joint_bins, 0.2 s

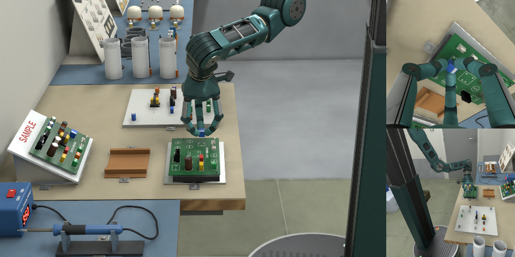R joints -49 14 71 -34 -107 -61, 344 217 50, 0 -1 -100, -28 96 -1, 14, tips 0 -14 152, 14 8 153, -13 8 152. Torso joints 833. Base. Camera 115 1656 749, 15 -89 -43, -99 -16 -2

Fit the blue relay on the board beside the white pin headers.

125 132 116 130 133 135 1 128 128 128 129 129 128 128 128 128 128 128 128 128
